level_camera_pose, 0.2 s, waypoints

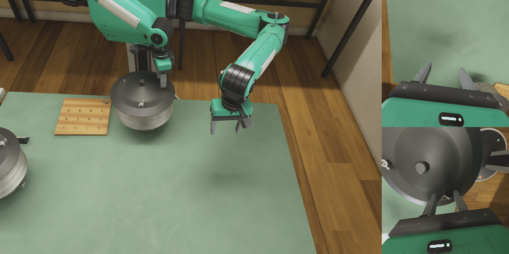R -54 749 807, 1 100 1, -29 -1 96, 42. L 162 703 547, 1 100 0, -99 1 -11, 70. Camera 945, 6 79 62, 100 -8 0
R487687452501600501471499596042 L540676387501600500401501489070

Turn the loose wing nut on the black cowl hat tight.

R487687452501600501469499595047 L541676387
